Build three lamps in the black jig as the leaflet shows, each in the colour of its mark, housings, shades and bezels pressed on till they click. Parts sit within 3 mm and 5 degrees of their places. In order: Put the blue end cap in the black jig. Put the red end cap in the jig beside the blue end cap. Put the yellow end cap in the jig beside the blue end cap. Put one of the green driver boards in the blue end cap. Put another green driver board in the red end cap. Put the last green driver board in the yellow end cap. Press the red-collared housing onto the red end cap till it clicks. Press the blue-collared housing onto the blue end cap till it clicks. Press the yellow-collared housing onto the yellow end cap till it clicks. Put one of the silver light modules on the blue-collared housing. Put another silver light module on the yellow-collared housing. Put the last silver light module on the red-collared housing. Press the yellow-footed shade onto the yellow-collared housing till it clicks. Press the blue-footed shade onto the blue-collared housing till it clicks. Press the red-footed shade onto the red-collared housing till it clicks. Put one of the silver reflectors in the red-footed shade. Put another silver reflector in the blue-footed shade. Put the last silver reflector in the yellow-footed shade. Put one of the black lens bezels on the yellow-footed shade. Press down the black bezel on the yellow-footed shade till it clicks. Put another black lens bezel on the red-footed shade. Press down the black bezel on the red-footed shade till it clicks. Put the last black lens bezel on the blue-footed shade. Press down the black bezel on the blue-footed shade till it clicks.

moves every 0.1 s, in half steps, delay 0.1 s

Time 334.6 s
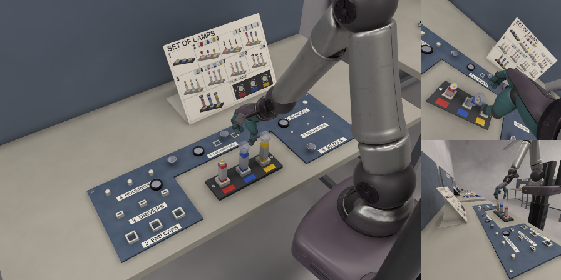C544 R521704458498600500447499585048t515516624i523578625m506578625r490541566l478539559e564575402

R530516633
R530528633
R531542629502500498500
R529550625
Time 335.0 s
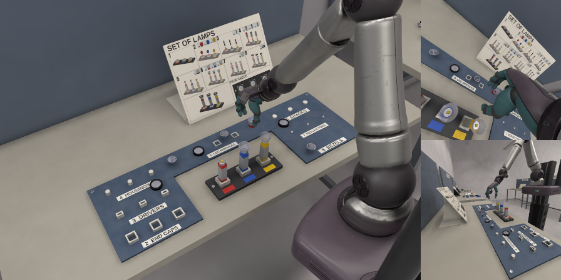C544 R526704480499600499447500585048t515516624i523578625m506578625r490540566l478539559e572580417

R528562618
R527574614
R524586599
R520596585
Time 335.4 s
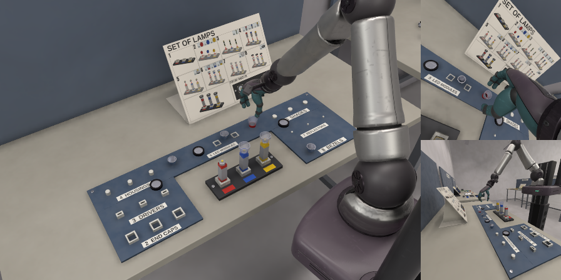C544 R530713500500600500447500585048t515516624i523578625m506578625r490540566l478539559e577591433

R514592559
R510578534
R506552515
R503528505
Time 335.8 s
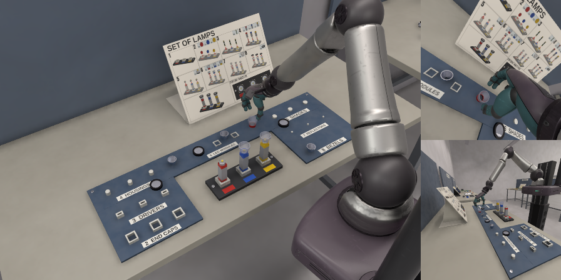C544 R532727511499600499447500585048t515516624i523578625m506578625r490540566l478539559e579604446

R500510500500500498500
hold
R500500498
hold
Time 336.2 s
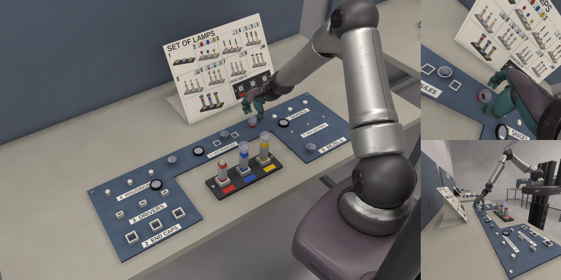C544 R533731512500600500447500585048t515516624i523578625m506578625r490540566l478539559e578607447

hold
hold
hold
R499498496
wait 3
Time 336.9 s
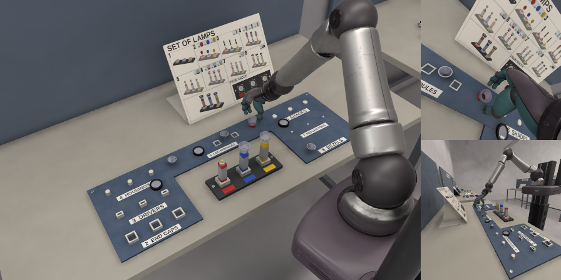C544 R533731512500600500447500585048t515516624i523578625m506578625r490540566l478539559e577607447

R500506500
R500514500
R500518500
R500518500t500505500i500495500m500495500
R500514500
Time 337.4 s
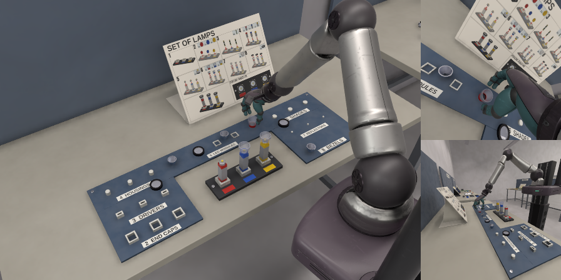C544 R532733512500600500447501585048t515516624i523578625m506578625r490540566l478539559e577608448

Ri500495500
Rt500503500i500495500m500496500
Rt500503500i500495500m500496500
R502500498i500495500m500496500
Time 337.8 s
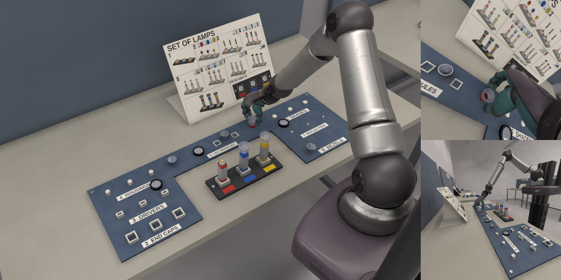C544 R532735512500600500447500585037t515520624i523572625m506573625r490540566l478539559e576610449

Rt500503500i500495500m500496500
Rt500503500i500495500m500496500
Rt500499500i501500500m500496500
Rt500510498i500496499m500496499r500500499
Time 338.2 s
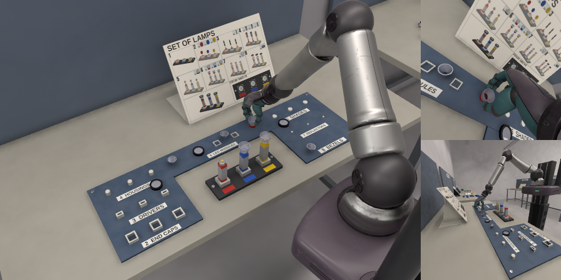C544 R532735512500600500447500585031t515522624i524567626m506568625r490540566l478539559e577610449

Rt502522494i499490497m500492496r500500497l500500498
R500496498t502524493i498489497m500491496l501500497
R499480496t502521494i498490497r500500497
R498460489i498489497m500490497r500500497l501501498
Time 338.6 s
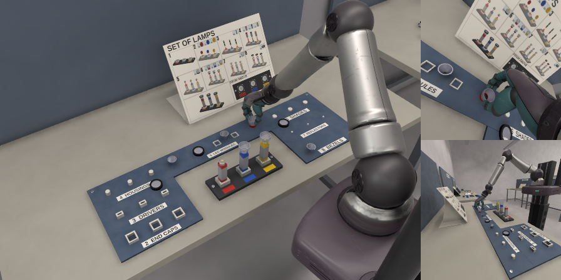C544 R533735512500600500447500585028t516525624i524566625m506568625r490540563l479539557e577610449

R489432472r500500497l501500498
R480410452r500500497l500500498
R470402428
R463404408r500501497l500500498
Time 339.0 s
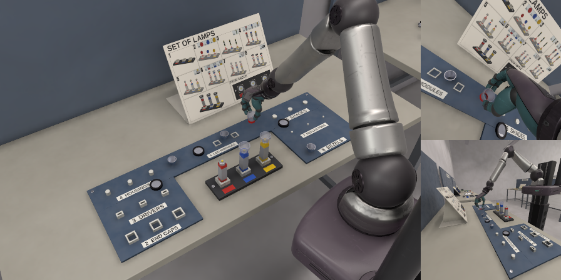C544 R531726509500600500447500585028t516525624i524566625m506568625r490540560l479540555e576603444

R455414393t501522494i498488497m499489496l500501498
R451422384t502525493i498486496m499487495l500501498
R448432377t502528491i498485495m499486494r500501498
R449440374t503529490i498484495m500486494l500501499
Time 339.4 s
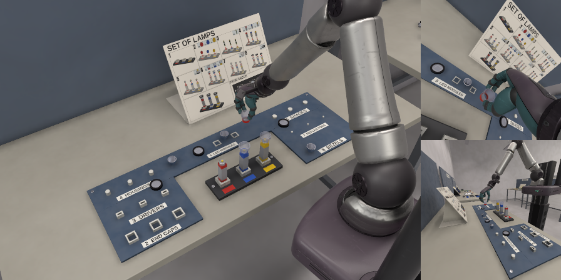C544 R523711492500600500447500585027t515525624i524566625m505567625r490541558l479541552e569589429

R447448371r499501499l500501499
R447456369r499502499
R445466369
R445476369
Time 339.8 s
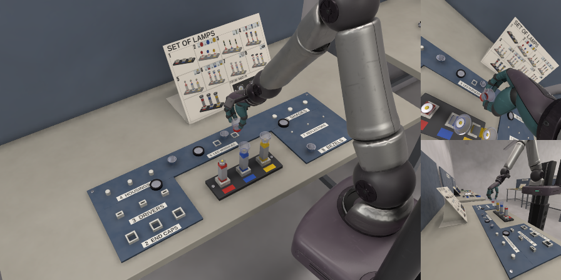C544 R515703472500600500447500585027t515525624i524565625m506567625r490542556l478542551e559579410

R447492371500500500500
R448510377
R460528402
R473540432
